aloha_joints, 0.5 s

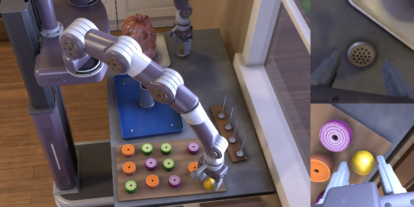R joints 35 90 10 43 0 36 -76, 474 -476 839, 1 0 -100, 66 -75 1, 53. L joints 9 76 16 70 0 18 16, 484 259 849, 0 0 -100, -42 91 0, 76. Torso joints 898. Base. Camera 182 -1234 2195, 8 65 -76, 99 -12 0
[0.165, 1.322, 0.287, 1.221, -0.001, 0.306, 0.273, 0.81, 0.610, 1.570, 0.180, 0.745, 0.007, 0.633, -1.333, 0.56, 0.898, 0.000, 0.000, 0.000]

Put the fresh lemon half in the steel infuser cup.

[0.165, 1.322, 0.287, 1.221, -0.001, 0.306, 0.273, 0.81, 0.609, 1.575, 0.176, 0.740, 0.007, 0.640, -1.332, 0.48, 0.898, 0.000, 0.000, 0.000]
